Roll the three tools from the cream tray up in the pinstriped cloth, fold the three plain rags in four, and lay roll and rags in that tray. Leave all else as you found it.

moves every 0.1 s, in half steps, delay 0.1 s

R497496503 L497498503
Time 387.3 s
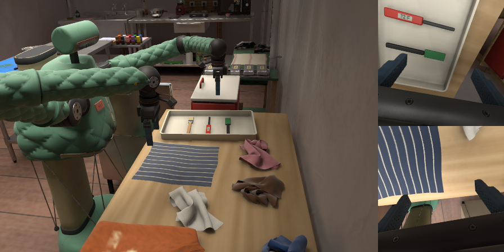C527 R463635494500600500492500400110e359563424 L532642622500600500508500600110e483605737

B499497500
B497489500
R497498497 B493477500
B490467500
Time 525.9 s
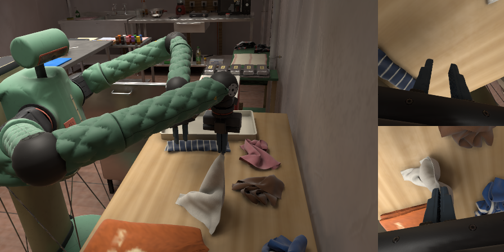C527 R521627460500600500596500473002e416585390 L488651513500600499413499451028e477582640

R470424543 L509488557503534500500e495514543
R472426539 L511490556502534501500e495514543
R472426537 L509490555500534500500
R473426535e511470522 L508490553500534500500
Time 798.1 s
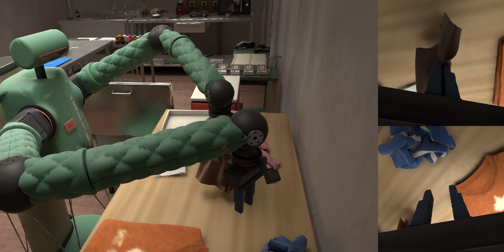C527 R531634397500600500429500430029e405595380 L521641469500600500440500420003e467565583

L499506492500536500500
L499508492500536500500e509534471
L498508490498536499500
L496510489498536499500
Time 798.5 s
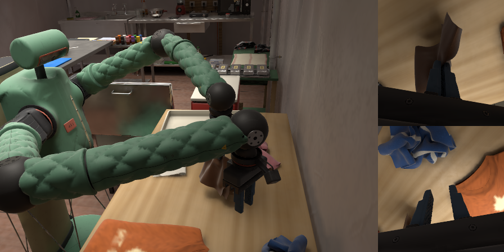C527 R531634397500600500429500430029e405594380 L522643466500600500419500441003e469569581

L496512492500536500500
L496514492501536498500
L494514492502534494500
L488516490501534490500
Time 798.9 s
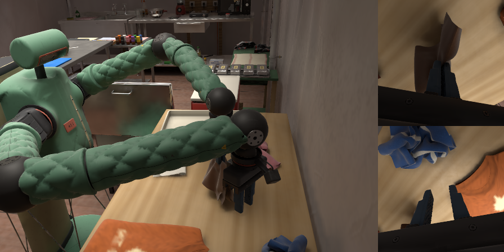C527 R531634397500600500429500430029e405594380 L521646463501600500407501464003e470573579

L476518491500534487500
L468522494502532486500
L463522495503532484500
L458524494503532484500
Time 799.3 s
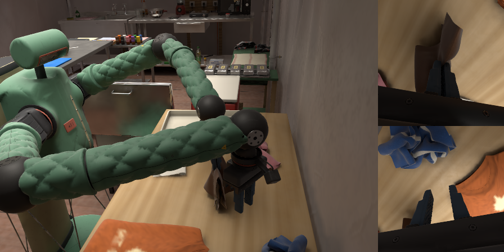C527 R531634397500600500429500430029e405594380 L517651461509600500401509486003e470572580

L457524498502524486500
L457524501500516484500e492492485
L457522501498510483500
L453522500500506482500
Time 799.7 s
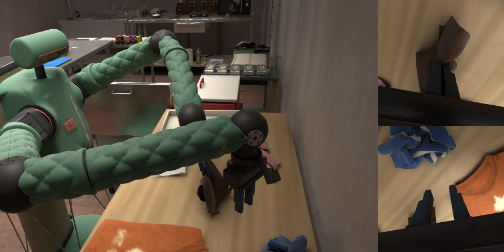C527 R531634397500600500429500430029e405595380 L509657460521598499402521504003e468568580

L452522504500504482500
L451522503498504483500
L449522505498504483500
L452522507500502482500
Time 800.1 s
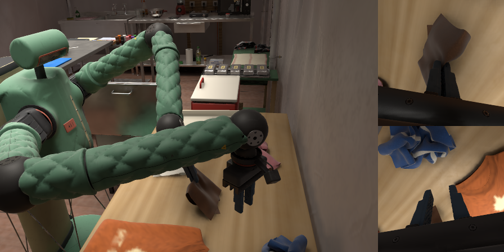C527 R531634397500600500429500430029e405595380 L498663460535594497407535508003e462559577

L451522506500502482500
L451522506498500483500
L454522506498500483500
L454522506498500483500e488504464
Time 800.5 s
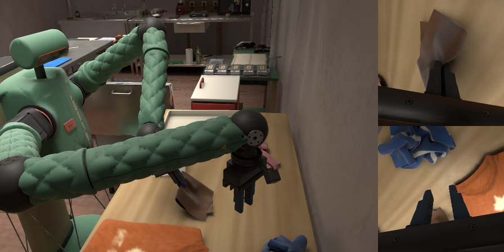C527 R531634397500600500429500430029e405595380 L488669461547588496412547508003e456553571

L452520507498500483500e506524474
L452520507498500483500e517536480
L451520506498500483500e516540477
L451518506498500483500e506530468
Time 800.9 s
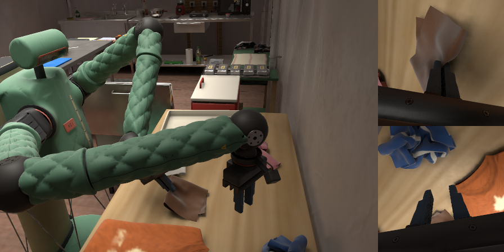C527 R531634397500600500429500430029e406594380 L479673462557582495418557507003e456555569

L448514506500500484500e506530468
L448512506500500484500e515542473
L448516506499500486500e521550478
L450514507499500486500e519552477
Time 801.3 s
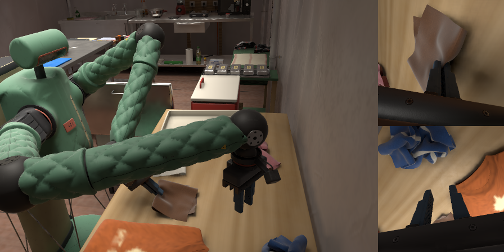C527 R530634397500600500429500430029e405594380 L467678463567574494426567507003e458562564

L451512506499500489500e512542473
L458510504499500492500e512542476
L471504504e517544488
L481502505500500497500e518538497
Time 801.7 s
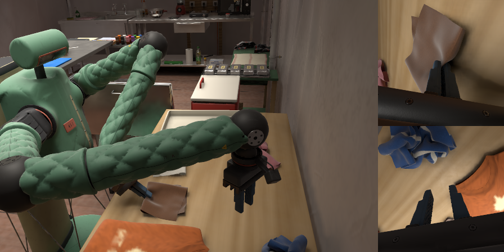C527 R531634397500600500429500430029e406595380 L457681464572569494431572506003e461569561

Le513528497
hold
hold
hold
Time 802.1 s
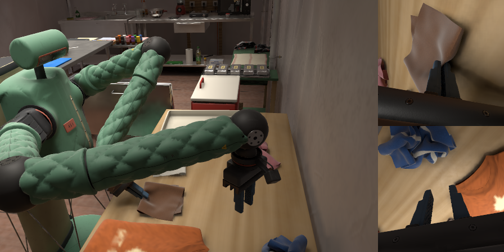C527 R531634397500600500429500430029e406595380 L456681464573568494432573506003e462572561

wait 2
L490498502
L482498503
L466498506
L452498507498502499500
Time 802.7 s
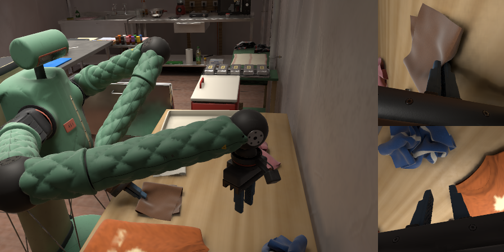C527 R531634397500600500429500430029e406595380 L452681464573568494432573506003e461572559

L440498510
L433498512501502498500
L431500511501504498500
L431502511500504497500e501528474
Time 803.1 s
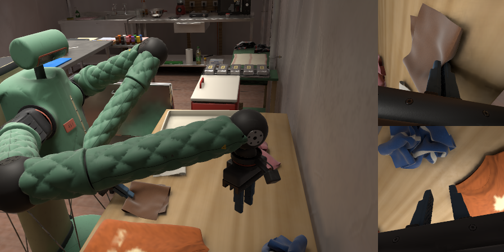C527 R531634397500600500429500430029e406595380 L439682466573568492433574508003e459572554

L432502513500504497500e514550480
L434504513500504497500e509546476
L439504511500506497500e511550478
L445506509500506500500e517560486
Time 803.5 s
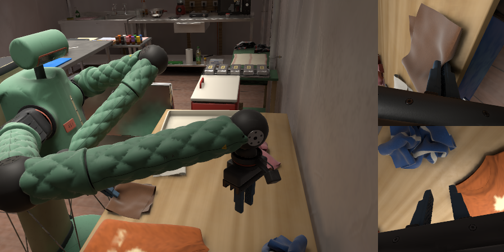C527 R531634397500600500429500430029e406594380 L425683468574567489434575510003e460580550

L462504508500504500500e519554495
L478502505500504500500e514542499
L489500504e510526501
hold
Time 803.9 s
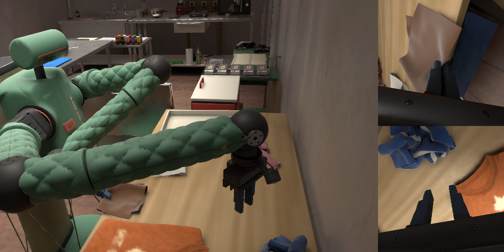C527 R531634397500600500429500430029e406595380 L419684469573567487434574512003e463588549

hold
hold
L499496502500500500510
L499496502500500500523
L499498502500500503500
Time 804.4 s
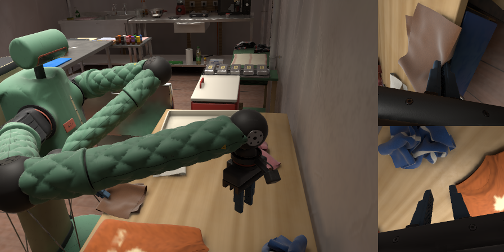C527 R531634397500600500429500430029e406594380 L419684469573567487434574512003e463589549

L497498503502500504537
L497496503501500508500
L496494502500500513515
L496492502502498523500
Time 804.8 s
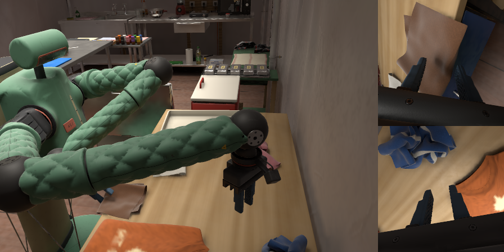C527 R531634397500600500429500430029e406594380 L419684469570571487430571512060e465590552

L493490502506498531513
L493482502506498534500
L493474502503500534500
L495466503503498534500
